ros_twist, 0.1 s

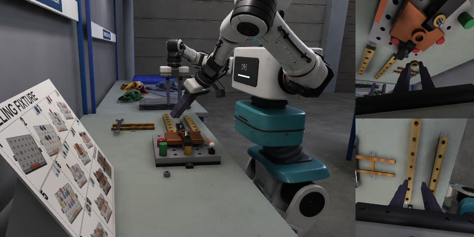R 352 -304 128, 0 0 -100, -100 7 0, 39. L 387 -46 137, 44 -47 -77, 74 67 0, 24. Base. Camera 575 950 372, -18 -95 -25, -98 19 2

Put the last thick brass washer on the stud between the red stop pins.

right_twist: {linear: {x: 0.000, y: 0.000, z: 0.000}, angular: {x: 0.00, y: 0.00, z: 0.00}}
right_gripper: {position: 0.039}
left_twist: {linear: {x: -0.045, y: -0.008, z: -0.048}, angular: {x: 0.01, y: -0.06, z: -0.12}}
left_gripper: {position: 0.001}
cmd_vel: {linear: {x: 0.000, y: 0.000}, angular: {z: 0.00}}
